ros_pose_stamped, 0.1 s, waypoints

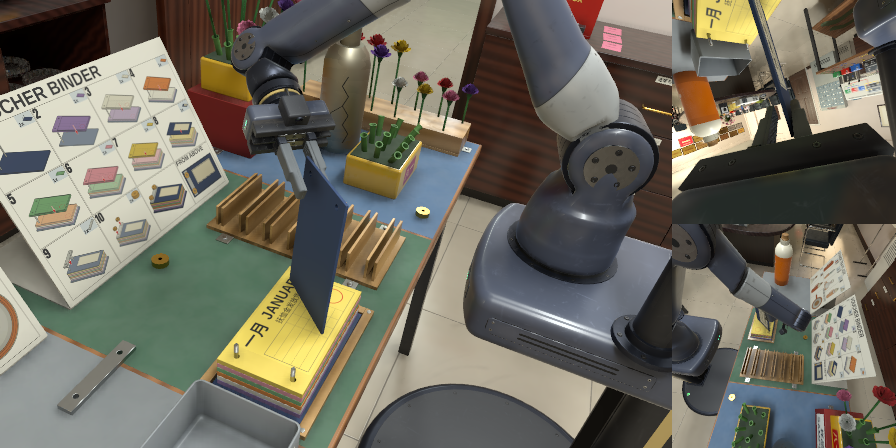R 392 217 242, -68 60 -42, -66 -75 0, 22. Base. Camera 158 784 621, 26 -77 -58, -91 -40 11
pose: {position: {x: 0.3922, y: 0.2166, z: 0.2419}, orientation: {x: -0.787, y: 0.297, z: 0.505, w: 0.192}}
gripper: {position: 0.0218}
base: {forward: 0.0000, left: 0.0000, turn_left: 0.000}

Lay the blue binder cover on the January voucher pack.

pose: {position: {x: 0.3874, y: 0.2209, z: 0.2396}, orientation: {x: -0.863, y: 0.328, z: 0.360, w: 0.133}}
base: {forward: 0.0001, left: 0.0001, turn_left: 0.001}
